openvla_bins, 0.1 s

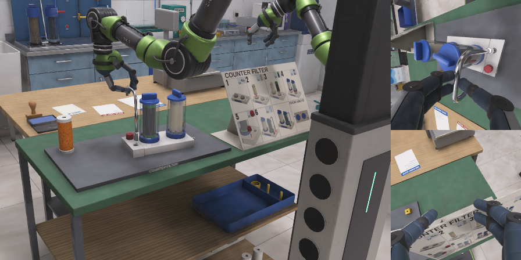R 245 -343 1540, -22 55 80, 94 -8 32, 55, tips 0 -37 145, 12 35 146, -12 35 146. L -220 -143 1332, 52 65 56, -71 69 -15, 4, tips 0 11 144, 12 -9 146, -12 -10 145. Base. Camera 605, 4 -93 -37

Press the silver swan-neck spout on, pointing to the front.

128 128 128 128 128 128 112 128 128 128 128 128 128 128 128 128 128 128 127 128 128 128 0 128 128 128 128 128 128 128 128 128 128 128 128
